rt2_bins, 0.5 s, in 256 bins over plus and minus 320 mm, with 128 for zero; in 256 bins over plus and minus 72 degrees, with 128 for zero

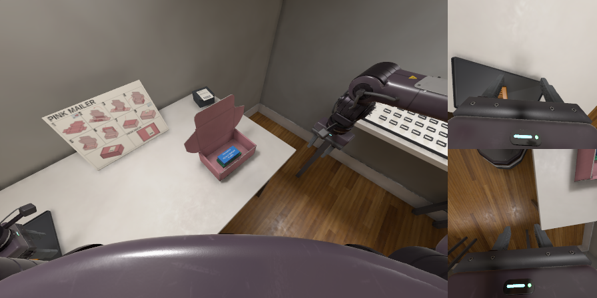R 467 -368 209, 0 0 -100, 80 61 0, 50. L 155 590 104, 0 -1 -100, -55 -84 1, 77. Base. Head 0 54. Camera 126 1 688, 58 0 -81, 0 -100 0

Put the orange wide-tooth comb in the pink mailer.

0 128 128 128 128 128 128 139 93 175 125 128 128 135 76 128 128 128 128 128
